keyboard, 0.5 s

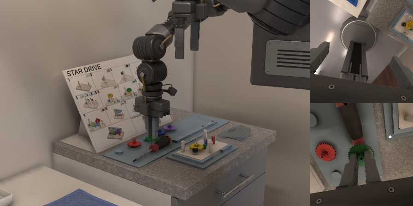R -11 526 1405, -1 100 0, 78 1 -62, 13. L 80 199 1131, 0 100 0, 37 0 93, 110. Camera 593, 0 29 96, 100 0 0

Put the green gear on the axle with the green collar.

R> d104 r15 x13
